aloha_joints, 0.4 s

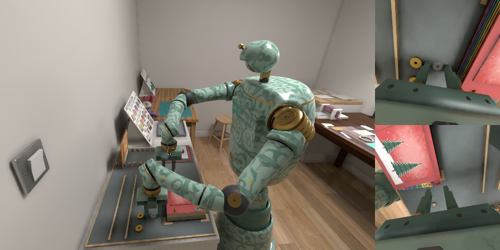R joints 91 -1 -100 74 114 -93 13, 475 63 902, 0 2 -100, 100 0 0, 30. L joints 52 25 -45 77 87 -120 -17, 541 223 821, 0 0 -100, -100 -1 0, 37. Torso joints 328. Base. Camera 504 763 1462, -13 -90 -42, -99 13 5
[0.905, 0.440, -0.782, 1.338, 1.511, -2.100, -0.291, 0.33, 1.588, -0.020, -1.741, 1.283, 1.995, -1.626, 0.233, 0.27, 0.328, 0.000, 0.000, 0.000]

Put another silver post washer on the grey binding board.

[0.913, 0.447, -0.784, 1.358, 1.537, -2.125, -0.264, 0.33, 1.588, -0.020, -1.741, 1.283, 1.995, -1.626, 0.234, 0.27, 0.328, 0.000, 0.000, 0.000]
